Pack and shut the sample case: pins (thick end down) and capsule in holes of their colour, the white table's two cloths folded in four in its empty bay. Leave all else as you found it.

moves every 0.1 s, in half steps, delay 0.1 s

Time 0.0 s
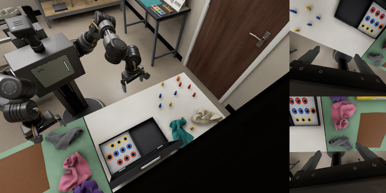C557 R403672308500600500426500432110e342603331 L493668378500600500426500433110e455608428

hold
R500496500 L500496500
R500486500e500486500 L500486500e500486500
R500472500e500472500 L500472500e502472502
R500458502e498458500 L500458500e502458502
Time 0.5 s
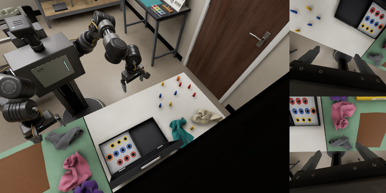C557 R403668308500600500426500432110e342601332 L494665378500600500426500432110e455606428

R498448502e502452502 L498448502e495454495
R500440500e503450508 L498440500e491452493
R500448500e501452504 L500446500e495454493
R500452500e500452502 L500450500e498454498
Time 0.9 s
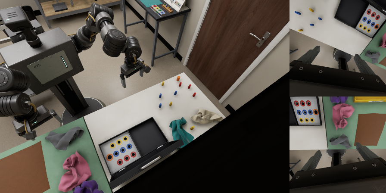C557 R403657308500600500426500432110e342591333 L493654378500600500426500432110e453596427

R500456500e500454500 L500456500e502454500
R500452500e500454500 L500454500e500454500
R500454500e500456498 L500456500e502456500
R498454500e500456500 L500454500e500454500
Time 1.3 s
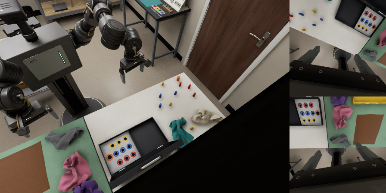C557 R403648308500600500426500432110e342582333 L493644378500600500426500432110e454587427

R500454500e500454500 L500454500e500454502
R500456500e498454500 L500454500e500454500
R500456500e500454500 L500454502e500454500
R498456500e498456498 L500456500e500456500
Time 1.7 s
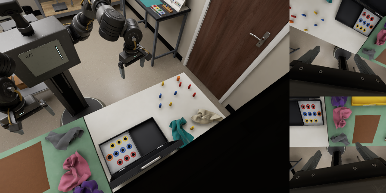C557 R403639308500600500426500432110e342572333 L493635378500600500426500433110e454578427

R500462500e499458494 L500462500e505454507
R500474500e497468492 L500474500e511464510
hold
hold
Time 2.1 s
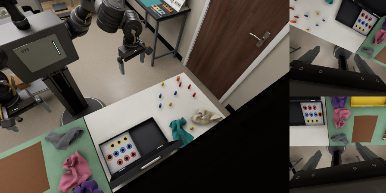C557 R403634308500600500426500432110e342566331 L493631378500600500426500433110e455571428

hold
R500498500
hold
hold
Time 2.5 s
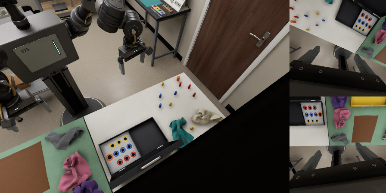C557 R403634308500600500426500432110e342566331 L493631378500600500426500432110e455571428

B500500503
B501500511
B501500522
R504500503 L504500503 B501500533
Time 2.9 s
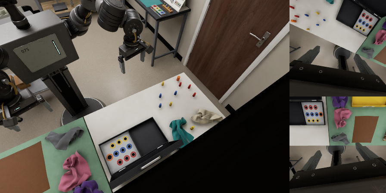C557 R406634309500600500428500430110e345566331 L495631382500600500428500430110e455571431

B502500543
L503500506 B503500552
B503500560
R502500502 L500500502 B503500567
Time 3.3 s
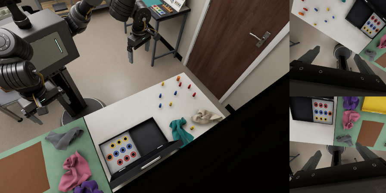C557 R426634320500600500439500420110e362566332 L503631405500600500439500421110e456571447

B504500573
L499498504 B504500578
R502498502 B504500581
B504500581
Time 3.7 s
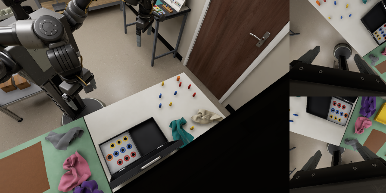C557 R452634341500600500459500409110e387566338 L508631441500600500459500409110e452571472

B504500581
B504500580
B504500578
B504500573
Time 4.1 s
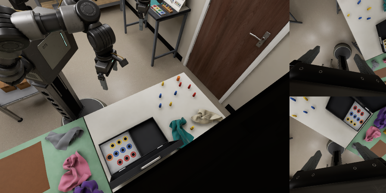C557 R475634371500600500484500401110e410566350 L503631482500600500484500401110e443571496

L498500500 B503500566
B503500558
B502500550
R497498496 L499498496 B502500541
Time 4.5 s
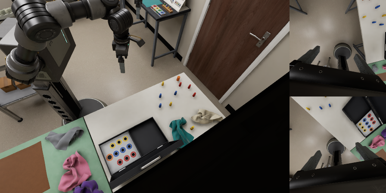C557 R485634394500600500501500400110e426566363 L494631508500600500500500400110e432571512

B502500531
R499500494 L501498496 B501500520
B501500510
L501500494 B507500502
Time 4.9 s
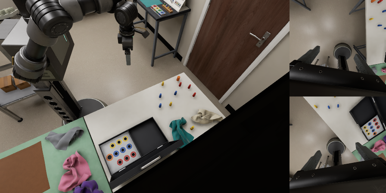C557 R487634400500600500506500400110e431566368 L491631515500600500506500400110e427571517

B520500499
B535500499
R512506500 B546500500
B550500501
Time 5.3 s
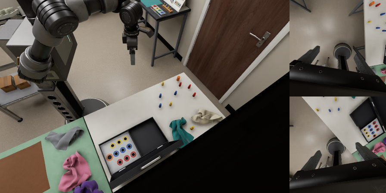C557 R499634400500600500505500400110e443566368 L502630514501600500505500400110e440571517

B546500501
B535500501
B519500500
B505500498
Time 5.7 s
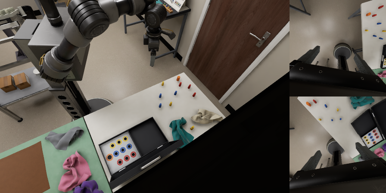C557 R518635402499600500506500400110e458566369 L522632516499600500506500400110e455571518

B500500491
B499500482
B500500472
L515506494 B501500463
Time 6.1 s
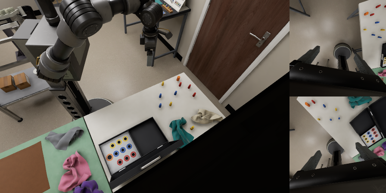C557 R510633396501600500501500400110e455566365 L519629510501600500501500400110e458571515

R523512495 B502500455
B503500448
R495496495 L494498497 B503500442
R484492498 B502500436
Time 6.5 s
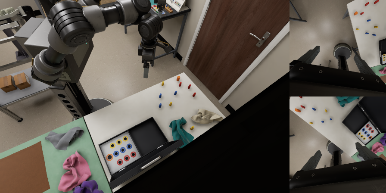C557 R506634372499600500484500401110e445566354 L534631483500600500484500401110e471571500

B502500430
R498500500 L500498498 B502500424
B503500422
B503500419
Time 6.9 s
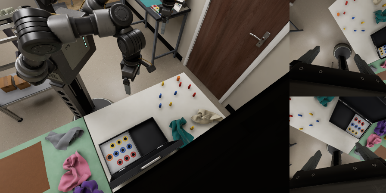C557 R491634348500600500465500406110e426566341 L540631452500600500465500406110e483571478

B503500416
B503500416
B503500417
R498498502 B503500416
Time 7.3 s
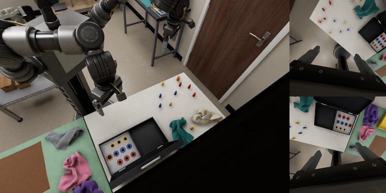C557 R466634323500600500443500418110e402566332 L540631410500600500443500418110e491571451

B503500419
B503500421
B503500426
B503500431
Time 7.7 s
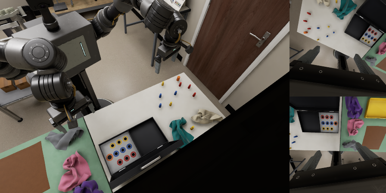C557 R435634303500600500424500435110e378566329 L529631369500600500424500435110e492571424

B502500436
B502500443
L503500504 B502500449
R504500503 B502500457
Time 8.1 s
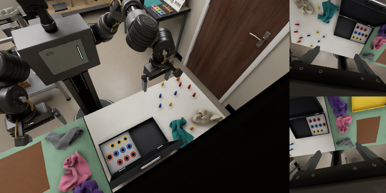C557 R415634296500600500415500447110e360566330 L518631347500600500415500447110e489571404

B501500465
B501500474
R502498502 L501500504 B501500482
R504498503 B501500491
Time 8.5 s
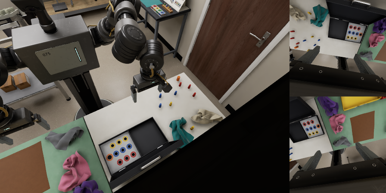C557 R404634293500600500411500455110e352566332 L510631336500600500411500455110e486571395

L503500504
L504500503
hold
hold
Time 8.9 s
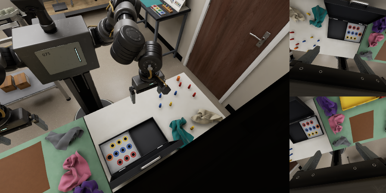C557 R404634293500600500411500455110e352566332 L510631336500600500411500455110e487571395

hold
L505504505500498500500
L515508510498496500496
L526516520498494500500e532494533
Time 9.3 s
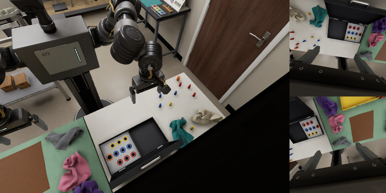C557 R404634293500600500411500455110e352566332 L511632336500600500411500454109e489571396

L535520527498492500496e537492543
L546528536496488497496e550498549
L555534542494486497500
L564540547494484497496
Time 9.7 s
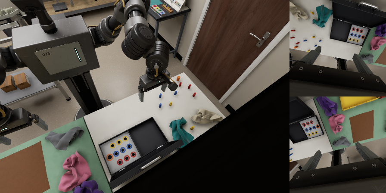C557 R404634293500600500411500455110e352566332 L521638344502600497416500446098e499571406

L574544552494482497500
L577548557497482496496
L577550559497482496500
L575548556495480495496e553526559
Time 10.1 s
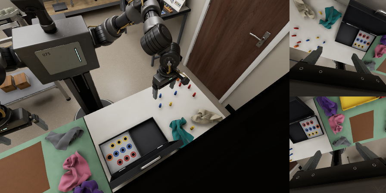C557 R404634293500600500411500455110e352566332 L537648355505600494423500436090e512577418

L575546556495480495500
L575546556495480495496
L577548559497482496500
L577548557497482496496
